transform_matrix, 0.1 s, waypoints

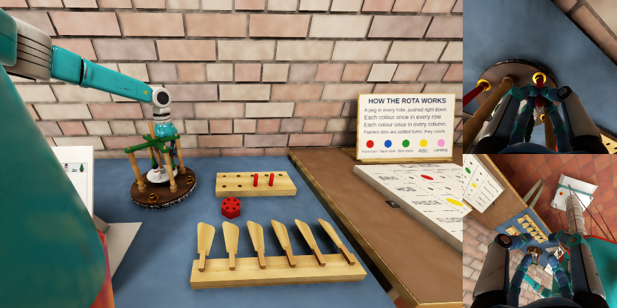R 299 -299 1256, 11 40 -91, -87 48 11, 40, tips 0 -26 123, 27 0 123, 0 27 123, -27 0 123. L 348 640 875, 1 -2 -100, 78 62 -1, 8, tips 0 9 122, 9 0 123, 0 -12 122, -12 0 122. Base. Head 46 28. Camera 139 66 1165, 61 64 -47, 72 -70 0
right matrix: -0.482 -0.870 0.106 0.299 -0.779 0.480 0.402 -0.299 -0.401 0.111 -0.909 1.256; gripper: 0.040; thumb: 0.000 -0.026 0.123; index: 0.027 0.000 0.123; middle: 0.000 0.027 0.123; ring: -0.027 0.000 0.123
left matrix: -0.624 0.781 0.007 0.348 0.781 0.624 -0.017 0.640 -0.017 -0.005 -1.000 0.875; gripper: 0.008; thumb: 0.000 0.009 0.122; index: 0.009 0.000 0.123; middle: 0.000 -0.012 0.122; ring: -0.012 0.000 0.122
base: 0.000 0.000 0.000
head: 0.802 0.487

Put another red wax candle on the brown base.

right matrix: -0.487 -0.867 0.107 0.299 -0.779 0.487 0.394 -0.299 -0.394 0.109 -0.913 1.256; gripper: 0.039
left matrix: -0.624 0.781 0.007 0.348 0.781 0.624 -0.016 0.640 -0.017 -0.005 -1.000 0.867; gripper: 0.000; thumb: 0.000 -0.006 0.112; index: -0.014 -0.002 0.107; middle: -0.002 0.013 0.105; ring: 0.013 -0.002 0.105
base: 0.000 0.000 -0.001
head: 0.795 0.487
